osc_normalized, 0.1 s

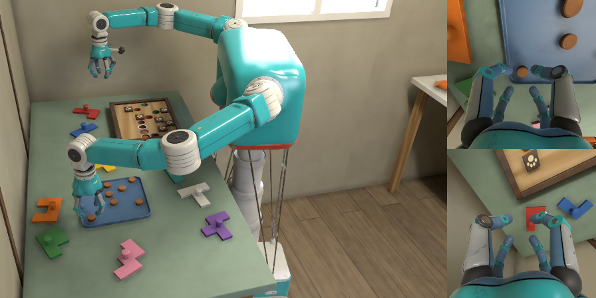R 574 -316 171, -1 0 -100, 85 53 0, 43, tips 0 -28 123, 28 0 123, 0 28 123, -28 0 123. L 551 375 48, 0 0 -100, -54 -84 0, 44, tips 0 29 123, 28 0 123, 0 -29 123, -29 0 123. Base. Camera 326 1475 993, -12 -82 -55, -99 11 6

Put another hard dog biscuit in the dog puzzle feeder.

[0.000, 0.000, 0.000, 0.000, 0.000, 0.000, 0.31, 0.000, 0.000, 0.000, 0.000, 0.000, 0.000, 0.000, 0.000, 0.000, 0.000, 0.000, 0.000, 0.000, 0.002, -0.030, 0.000, 0.000, 0.000, 0.30, 0.000, 0.000, 0.000, 0.000, 0.000, 0.000, 0.000, 0.000, 0.000, 0.000, 0.000, 0.000, 0.000, 0.000, 0.000]
